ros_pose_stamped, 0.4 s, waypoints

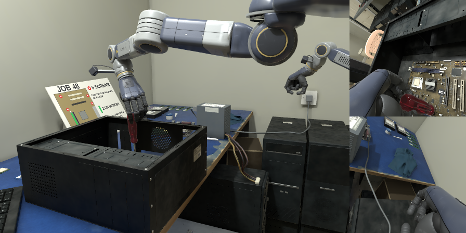R 524 -340 192, 0 0 -100, 99 17 0, 8, tips 18 31 106, 18 63 108, 7 43 74, -10 40 66, -22 39 60. L 483 457 182, 9 -16 -98, 99 -6 10, 22, tips 15 -30 124, 22 -68 125, 4 -65 125, -13 -62 121, -28 -65 109. Base. Camera -439 681 411, 90 -38 -24, -39 -92 -2
right_pose: {position: {x: 0.5238, y: -0.3399, z: 0.1921}, orientation: {x: -0.644, y: -0.765, z: 0.001, w: 0.001}}
right_gripper: {position: 0.0076}
right_thumb: {thumb_x: 0.0179, thumb_y: 0.0306, thumb_z: 0.1064}
right_index: {index_x: 0.0179, index_y: 0.0633, index_z: 0.1082}
right_middle: {middle_x: 0.0066, middle_y: 0.0431, middle_z: 0.0735}
right_ring: {ring_x: -0.0102, ring_y: 0.0401, ring_z: 0.0656}
right_little: {little_x: -0.0217, little_y: 0.0389, little_z: 0.0597}
left_pose: {position: {x: 0.4827, y: 0.4568, z: 0.1823}, orientation: {x: 0.726, y: 0.681, z: -0.021, w: 0.088}}
left_gripper: {position: 0.0220}
left_thumb: {thumb_x: 0.0147, thumb_y: -0.0296, thumb_z: 0.1240}
left_index: {index_x: 0.0219, index_y: -0.0684, index_z: 0.1246}
left_middle: {middle_x: 0.0035, middle_y: -0.0648, middle_z: 0.1249}
left_ring: {ring_x: -0.0129, ring_y: -0.0622, ring_z: 0.1214}
left_little: {little_x: -0.0279, little_y: -0.0650, little_z: 0.1089}
base: {forward: 0.0000, left: 0.0000, turn_left: 0.000}

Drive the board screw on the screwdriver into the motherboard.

right_pose: {position: {x: 0.5234, y: -0.3403, z: 0.1921}, orientation: {x: -0.644, y: -0.765, z: 0.001, w: 0.001}}
right_gripper: {position: 0.0085}
right_thumb: {thumb_x: 0.0180, thumb_y: 0.0305, thumb_z: 0.1064}
right_index: {index_x: 0.0170, index_y: 0.0635, index_z: 0.1081}
right_middle: {middle_x: 0.0058, middle_y: 0.0431, middle_z: 0.0734}
right_ring: {ring_x: -0.0103, ring_y: 0.0399, ring_z: 0.0651}
right_little: {little_x: -0.0213, little_y: 0.0388, little_z: 0.0593}
left_pose: {position: {x: 0.4819, y: 0.4571, z: 0.1872}, orientation: {x: 0.726, y: 0.681, z: -0.020, w: 0.088}}
left_gripper: {position: 0.0068}
left_thumb: {thumb_x: 0.0217, thumb_y: -0.0658, thumb_z: 0.1078}
left_index: {index_x: 0.0199, index_y: -0.0411, index_z: 0.1138}
left_middle: {middle_x: 0.0045, middle_y: -0.0545, middle_z: 0.1202}
left_ring: {ring_x: -0.0129, ring_y: -0.0626, ring_z: 0.1214}
left_little: {little_x: -0.0278, little_y: -0.0656, little_z: 0.1089}
base: {forward: 0.0005, left: 0.0005, turn_left: 0.000}
